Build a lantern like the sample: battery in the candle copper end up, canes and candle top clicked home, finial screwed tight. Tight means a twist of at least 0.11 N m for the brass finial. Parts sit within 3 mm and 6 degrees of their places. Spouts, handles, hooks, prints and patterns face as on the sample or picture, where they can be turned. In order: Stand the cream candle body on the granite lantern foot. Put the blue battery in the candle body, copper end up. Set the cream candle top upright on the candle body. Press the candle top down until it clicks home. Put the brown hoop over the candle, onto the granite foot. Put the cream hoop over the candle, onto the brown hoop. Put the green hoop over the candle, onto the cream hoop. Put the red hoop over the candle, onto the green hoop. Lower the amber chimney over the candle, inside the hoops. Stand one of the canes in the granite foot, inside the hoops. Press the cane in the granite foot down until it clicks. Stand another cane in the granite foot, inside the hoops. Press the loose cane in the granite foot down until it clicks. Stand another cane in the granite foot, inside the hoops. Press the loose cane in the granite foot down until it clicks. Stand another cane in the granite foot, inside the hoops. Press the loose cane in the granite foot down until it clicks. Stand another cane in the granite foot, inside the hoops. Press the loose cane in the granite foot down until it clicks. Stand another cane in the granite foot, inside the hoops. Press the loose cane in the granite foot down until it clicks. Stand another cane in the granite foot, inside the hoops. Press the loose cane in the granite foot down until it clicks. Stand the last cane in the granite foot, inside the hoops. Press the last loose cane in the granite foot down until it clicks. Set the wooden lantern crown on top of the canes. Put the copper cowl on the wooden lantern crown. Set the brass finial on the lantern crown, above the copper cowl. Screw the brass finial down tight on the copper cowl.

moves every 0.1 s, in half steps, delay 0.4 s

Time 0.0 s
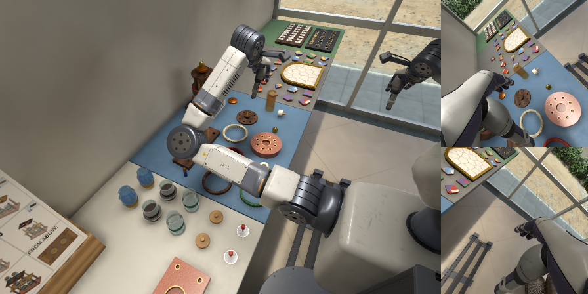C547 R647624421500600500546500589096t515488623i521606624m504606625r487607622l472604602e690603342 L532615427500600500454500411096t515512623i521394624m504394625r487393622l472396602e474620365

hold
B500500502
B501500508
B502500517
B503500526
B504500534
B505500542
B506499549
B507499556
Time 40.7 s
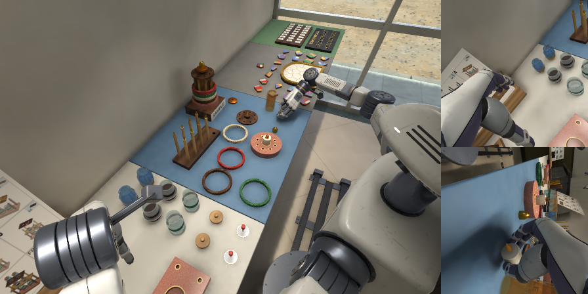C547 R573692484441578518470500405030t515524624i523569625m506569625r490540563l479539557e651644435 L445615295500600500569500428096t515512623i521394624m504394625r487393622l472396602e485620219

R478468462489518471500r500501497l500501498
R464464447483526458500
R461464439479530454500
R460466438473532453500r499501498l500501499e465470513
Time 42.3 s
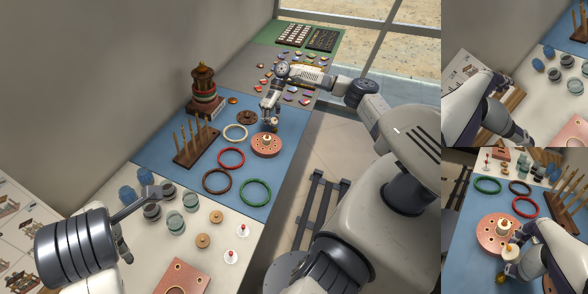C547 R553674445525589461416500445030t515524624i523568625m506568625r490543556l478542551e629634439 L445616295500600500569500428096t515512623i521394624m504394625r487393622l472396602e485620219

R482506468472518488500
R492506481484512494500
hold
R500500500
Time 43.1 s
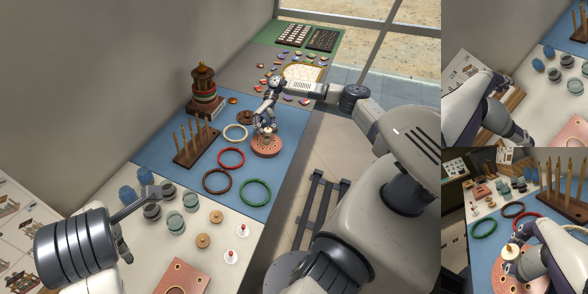C547 R546673431524562425405500469030t515524624i523568625m506568625r490543556l478542551e628639438 L445615295500600500569500428096t515512623i521394624m504394625r487393622l472396602e485620219

R502508499505500504500
R503510498506500505500
R502512499
R500512500
R500510500
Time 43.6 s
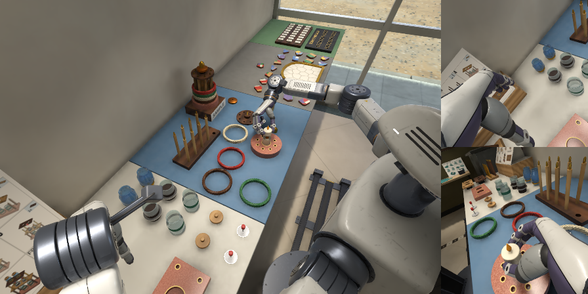C547 R546673431524563426405499469030t515524624i523568625m506568625r490543556l478542551e629639438 L445616295500600500569500428096t515512623i521394624m504394625r487393622l472396602e485620219

R500510500
R500510500
R500510500
R500510500
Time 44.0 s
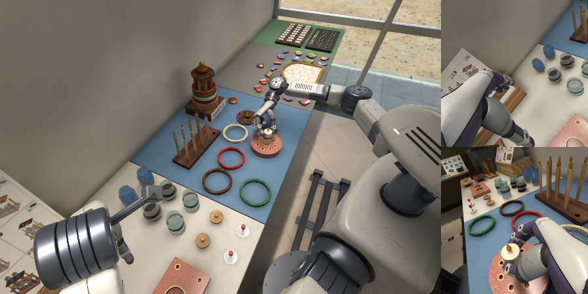C547 R546676431523565427405498469030t515524624i523568625m506568625r490543556l478542551e629640438 L445615295500600500569500428096t515512623i521394624m504394625r487393622l472396602e485620219

R500510500
R500510500
R500510500
hold
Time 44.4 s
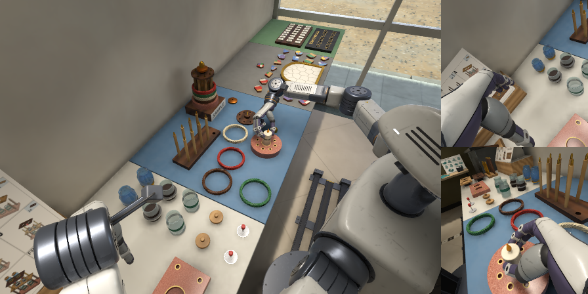C547 R547678431523565427405498469030t515524624i523568625m506568625r490543556l478542551e629641438 L445615295500600500569500428096t515512623i521394624m504394625r487393622l472396602e485620219

R500500500
hold
hold
hold
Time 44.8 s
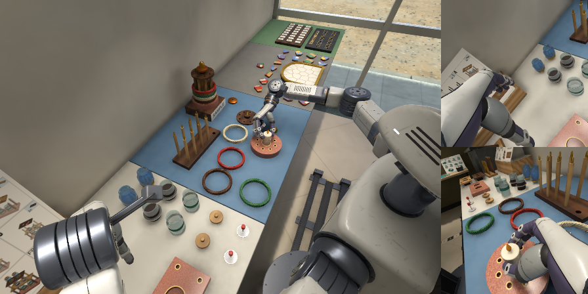C547 R546679431522565427405498469030t516524624i523568625m506568625r490543556l478542551e629642438 L445615295500600500569500428096t515512623i521394624m504394625r487393622l472396602e485620219

hold
R500500500
Rt500507499i500497500m500496499
R500496500t501500500i500499500m500499500
R500494500503500500500t500498500i500502500m500502500
R502492499504500502500t500496500i500504500m500504500
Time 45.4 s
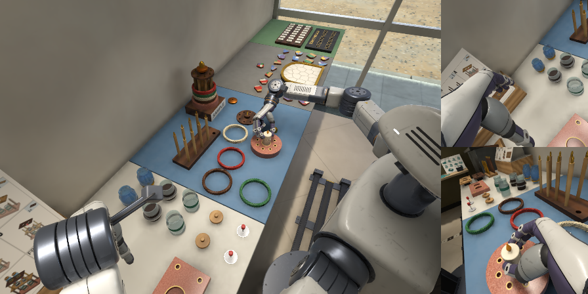C547 R546679431523565427405498469030t516524624i523568625m506568625r490543556l478542551e629642438 L445615295500600500569500428096t515512623i521394624m504394625r487393622l472396602e485620219

R500486497511500505500t500496500i500505500m500505500
R502478496519500506500t500498500m500505500r500499501l500500501
R501472494525500507500t499499500r500498504l500499504
R501472494527500507500i500501500r500499503l501497504
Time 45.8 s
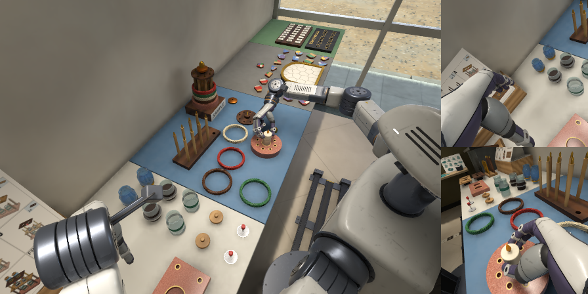C547 R547678431522566428405498469035t516521625i524571625m506570625r490543556l478542551e630641438 L445616295500600500569500428096t515512623i521394624m504394625r487393622l472396602e485620219

R501476494523500508500r500498506l500499504
R500482497516500506500r500499504l500500502
R502490499510500503500r500500504l501500502
Rr500500502l501500502
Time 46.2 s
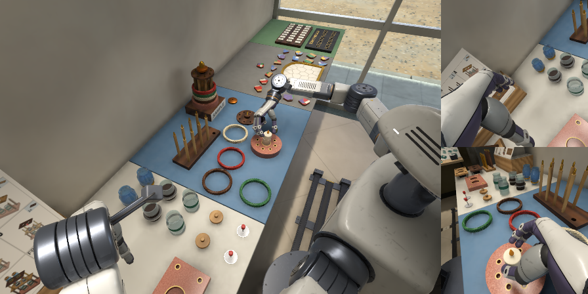C547 R547674430519577439405499468041t515518625i524574625m506575626r490542559l478540554e634637438 L445615295500600500569500428096t515512623i521394624m504394625r487393622l472396602e485620219

Rr500500502
Rr500500502l500500502
Rr500500502
Rt500506500i500494500m500494500l500499502
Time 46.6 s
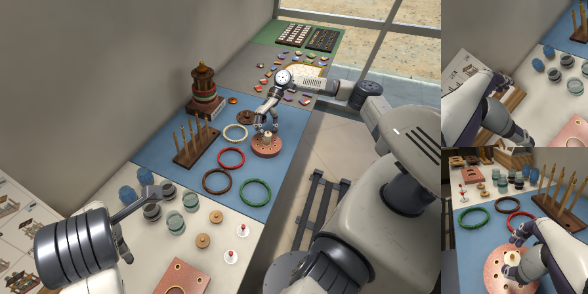C547 R547671430517582446405499468042t515518625i524574625m506575626r490541564l479540557e637635438 L445615295500600500569500428096t515512623i521394624m504394625r487393622l472396602e485620219

R499500498510500503500t500513500i500488500m500488500
R500500497522500506500i500488500m500487500
R502498496529500509500t500504499i500497499m500497499
R502498496529500509500t501516495i499491497m500492496r500500498l501501498
R501498494526500509500t500503499i500497499m500497499r500499500l501500500e525482497
R502500496526500509500t501516495i499491498m500490497r500500498l500500499
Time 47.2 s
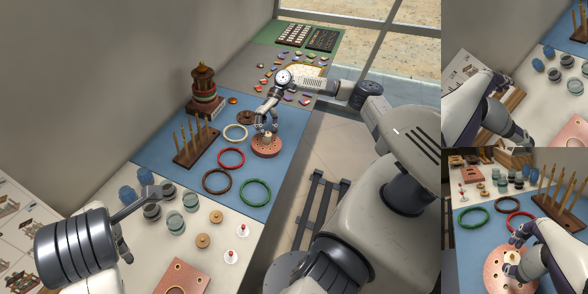C547 R547672430516585449405499468025t515526625i524566626m506567626r490541566l478539560e638634438 L445616295500600500569500428096t515512623i521394624m504394625r487393622l472396602e485620219

R502500496529500509500t503524489i498487496m499487495r500500497l500500497
R502502496529500509500t504530484i497484493m499484492l501500497
R501502494527500507500t502518491i499492497m499488494r500500497l501501497
R501504494527500507500t500507497i499496499m500490496r500500497l501501498
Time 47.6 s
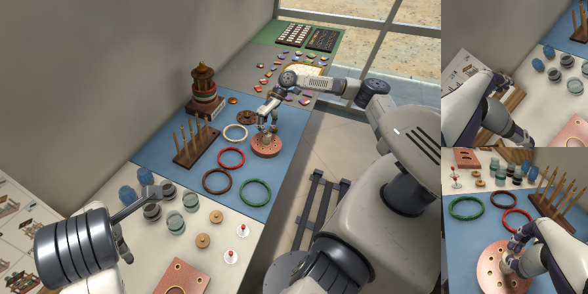C547 R547672430510594469405499468005t516538622i523558624m506558623r490540565l479539559e643631438 L445615295500600500569500428096t515512623i521394624m504394625r487393622l472396602e485620219

R502504496527500507500t499500501i500499501m499493498l500500498
R502506496526500509500t498496502i500500501m500496499r500500497l500500498
R502510499516500506500t498495502i500503501m500497499l500500498
R500512500t499499501i501502501m500497500r500501497l500501498
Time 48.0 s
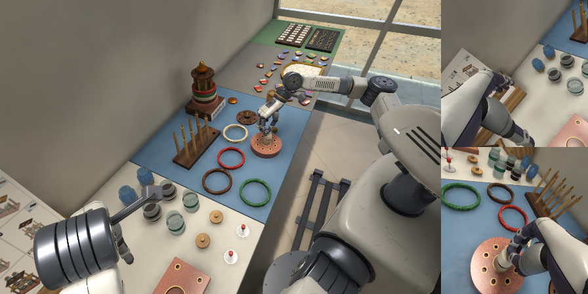C547 R547672429505599485405500468000t517546619i523552622m506557623r490540561l479540555e647629437 L445615295500600500569500428096t515512623i521394624m504394625r487393622l472396602e485620219

R500516500t499498501i501503501m500499500
R500518500t499498501i501502501m500501501r499502500l500501500
R501520502t499498501i500502501r499501502l500500501
R500522503r500500503l500500502
